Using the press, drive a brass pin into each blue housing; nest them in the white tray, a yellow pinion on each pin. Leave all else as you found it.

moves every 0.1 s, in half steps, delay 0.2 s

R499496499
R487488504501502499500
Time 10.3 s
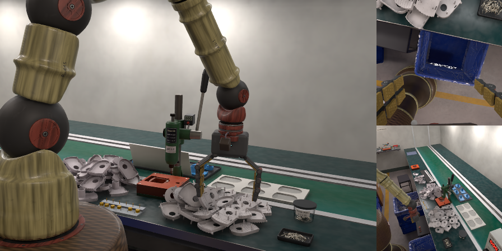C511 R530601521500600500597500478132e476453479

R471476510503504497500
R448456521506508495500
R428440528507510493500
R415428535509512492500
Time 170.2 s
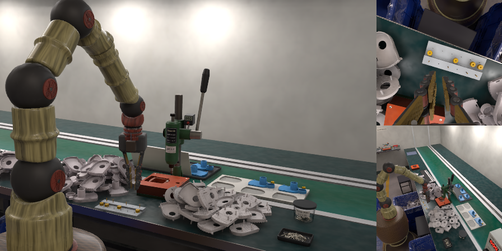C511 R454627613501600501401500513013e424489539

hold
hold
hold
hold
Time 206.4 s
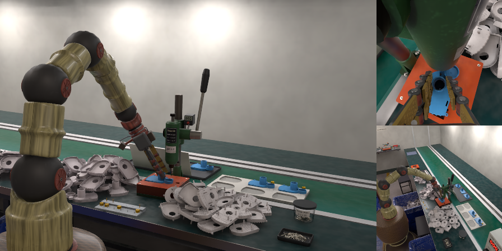C511 R480627655551586505506502400028e425509567

R500500497500500500510
R500500497500500500508
hold
hold
hold
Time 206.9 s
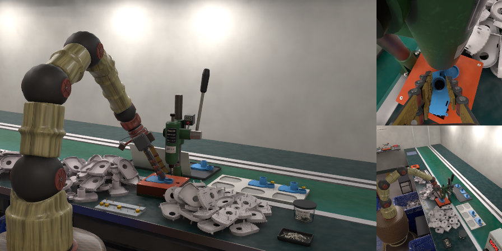C511 R479627655551586505506502400029e425509567

hold
hold
hold
hold
R501496499
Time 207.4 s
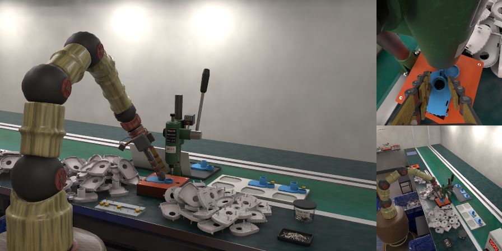C511 R479628655550586504506502400036e425509567

hold
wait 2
R490478495
R479458492501500501540
R469430490503498506540
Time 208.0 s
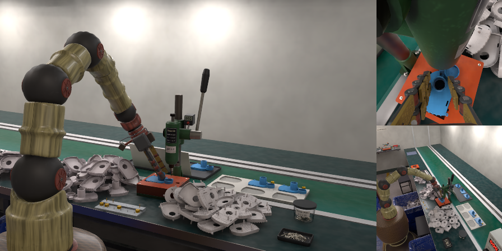C511 R479627655550586504506501400036e424508567

R468416483502496514540
R471400478505494526540
R474390472507494534540
R480384469508494539540
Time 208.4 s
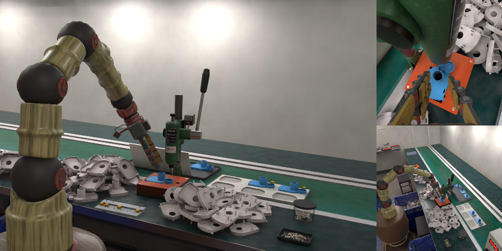C511 R473612652543590508508504400040e422499557

R484382468508494539540
R498382472509496536539
R510382472507500531500
R528384474506506524500
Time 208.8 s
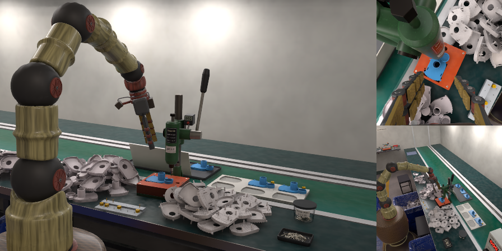C511 R469588647519597515510514401073e423489542

R542386478508508517500
R557392480508510512500
R566396480507512507500
R570400482505514506500
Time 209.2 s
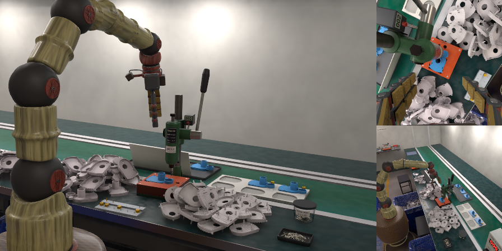C511 R477566642507598521504520402094e426485535

R570400482506514503500
R570402482506514503500
R570400482508514503500
R573404487511512506500
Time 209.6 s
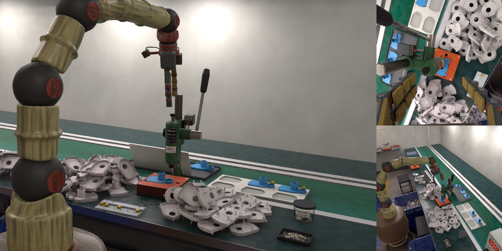C511 R491546639506597524494524403094e430483534

R578410496517510509500
R587426515523506516500
R592442532532502522500
R590462545539496527500
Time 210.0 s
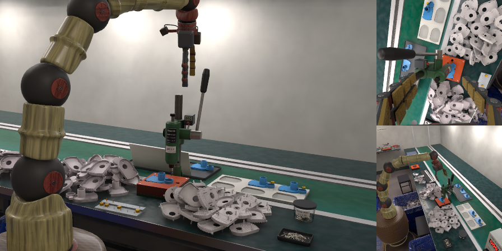C511 R506528639501594535485534407094e439485537

R582478550541492527500
R559490543534492523500
R537496531525494515500
R512498516514498509500
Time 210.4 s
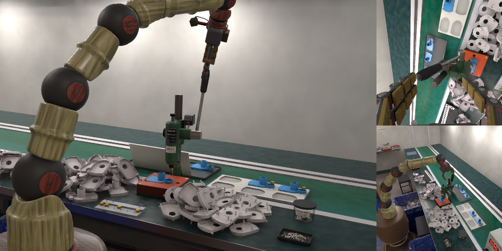C511 R523523648483581556481553417094e457493543

R498496504506500503500
R494496500
hold
hold
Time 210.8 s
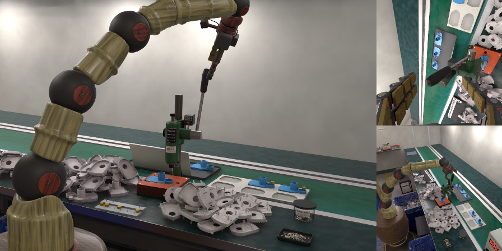C511 R525523650479577560480557420094e460495544

hold
hold
R493498498
R492498500
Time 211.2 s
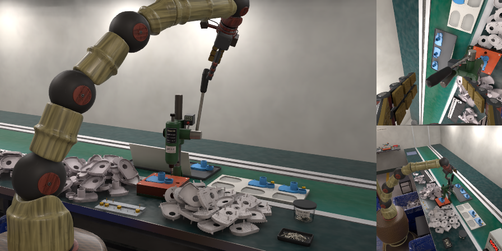C511 R525523650479577560480557420094e460495544

hold
hold
hold
R492514512
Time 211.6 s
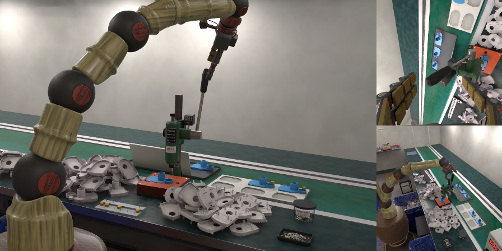C511 R524523650479577560480557420094e460495544

R488532525
R481554542
R477560546500498500461
R474550524
R471532489501500499460
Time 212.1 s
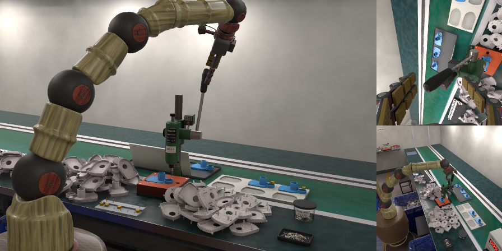C511 R522531656479577560480557420094e459496547

R470506441
R470494405
R470500391
R473516394499498501460
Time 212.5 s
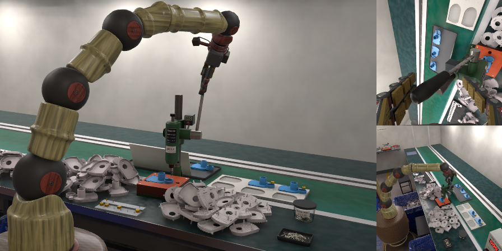C511 R516537649480576562480558421089e451490538

R476534403500498500460
R477546407504498499460
R479546419510500496466
R483542431516500496500
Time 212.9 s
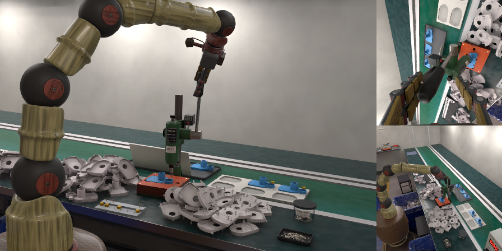C511 R512541631480575563481560422058e440484525

R487538447519500496500
R489536459519500496500
R491532467517500495500
R491530470516500496500
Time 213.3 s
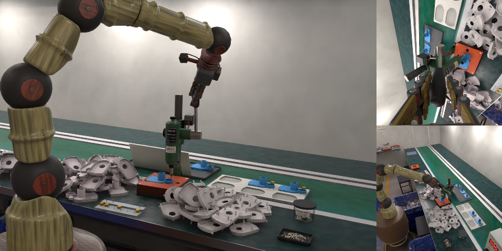C511 R509550619482567572482569430030e432483517

R493530471517498495500
R493532471517498495500
R493534471517500495500
R493534474519500496500
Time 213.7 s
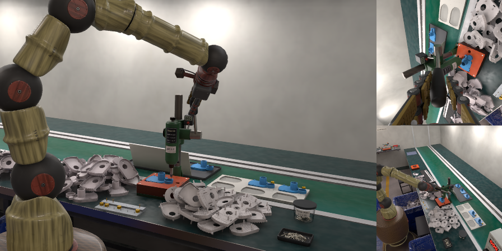C511 R507556613484559579485578439030e430485513

R494538476519500496500
R494540476516500496500
R492542477516500496500
R494544479516498496500
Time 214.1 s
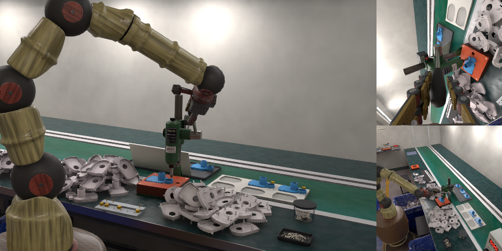C511 R506563609486547587488587451031e429487512

R494546481516498496500
R495548483516500496500
R495550486516500496500
R495552486516500496500
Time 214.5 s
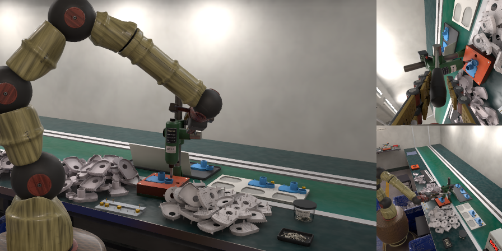C511 R506570605487535593492593463032e432491512

R496548490513498499500
R495544491510498499507
R496536493
hold
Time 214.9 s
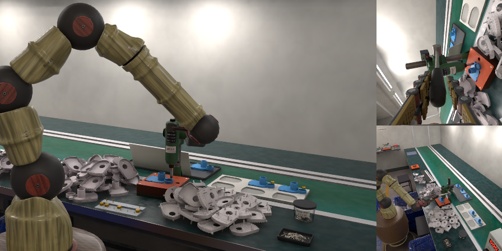C511 R505577603488523597495597476035e438495513

R497530494497500503490
R497530494497500503493e497520500
hold
hold
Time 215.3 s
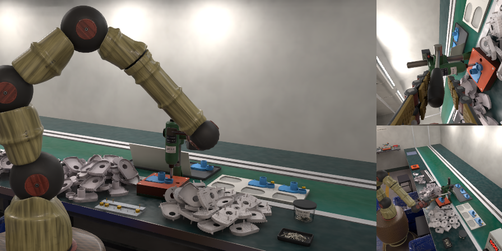C511 R505577603488521597496597478036e438496513

hold
hold
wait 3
R497510500493500504463e492502500
R498486504486500505500e476492495
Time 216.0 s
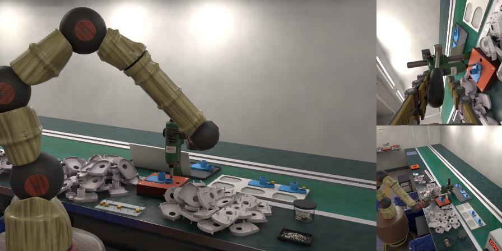C511 R505577603488521597496597478037e438496513

R501452516473500509500
R505418528459500511540
R508402544447500513540
R511400556441500513540
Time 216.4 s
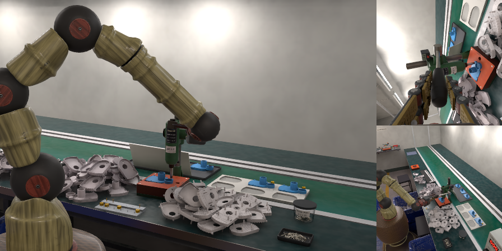C511 R506571605487532594492594467027e431491511

R514406566443500512540
R516414573447500511540
R520422580459500508540
R519430586471502507540
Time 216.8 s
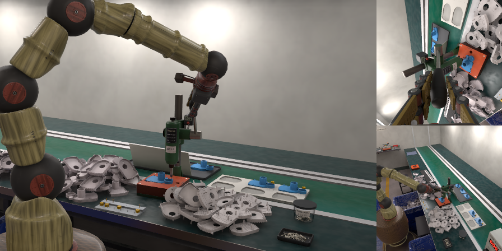C511 R509552617482565574484572433035e434485518

R520442593484502504540
R522452600496500501539
R523470607
R524482609503500500500
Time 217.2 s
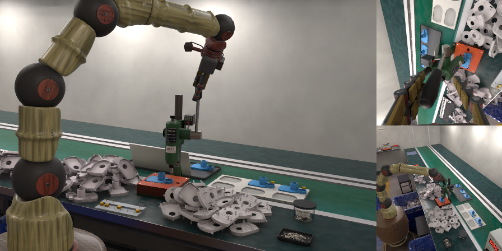C511 R513540635479578559480556420069e446488532

R526488596
R528484575
R525462524
R522440477
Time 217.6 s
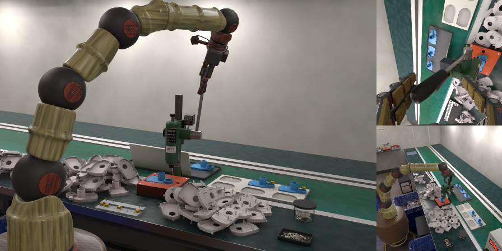C511 R519537656479578559481555419095e457496547

R514436457
R507456466
R503482489
R500496500
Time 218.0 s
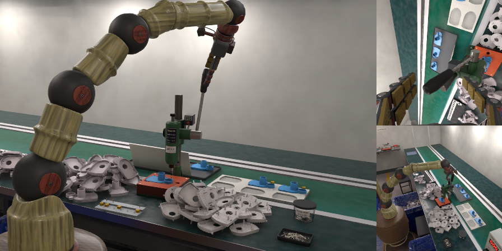C511 R523527653479577560481557420095e459496545

hold
hold
hold
hold
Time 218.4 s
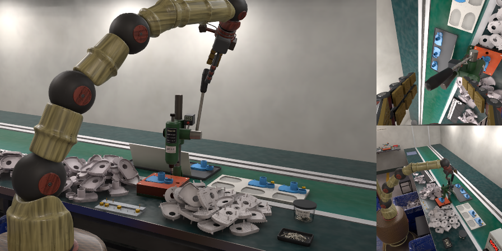C511 R524526653479577560481557420095e460496545

hold
R497496497
hold
hold
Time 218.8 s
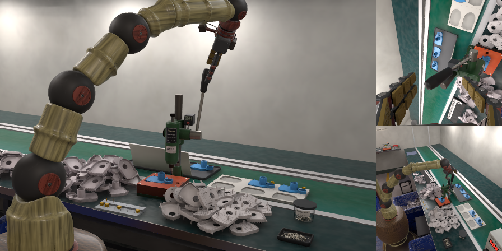C511 R524526652479577560481557420095e460496545

hold
hold
R484492485500500494460
R466486469500498489460
R438480445498496480460
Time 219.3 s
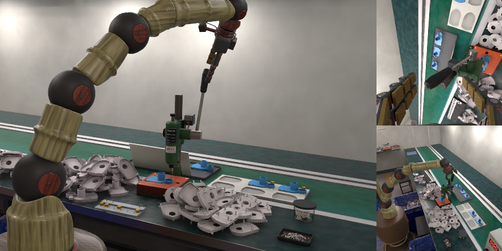C511 R523526652480577560481557420095e458495544

R422488433495494472500
R415510432493492466460
R418536437491490464460
R424560447490490466467
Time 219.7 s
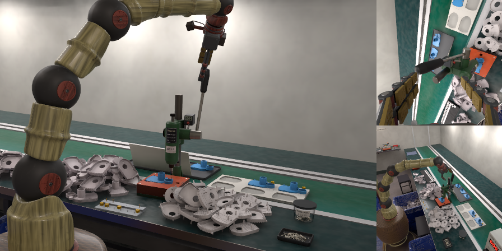C511 R512524642490580559492558419082e439484530

R431572455490490468500
R434578458490488468500
R434578458490488468500
R436582464490490468500
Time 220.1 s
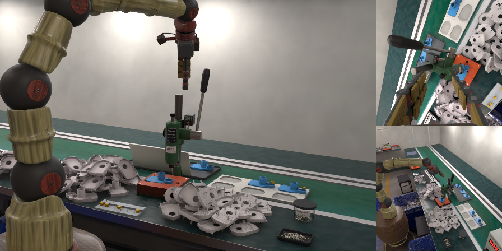C511 R497537632506584554511553416046e421480515

R439586472490490468500
R444592484490488468500
R448596494490488468500
R457600504491490470500
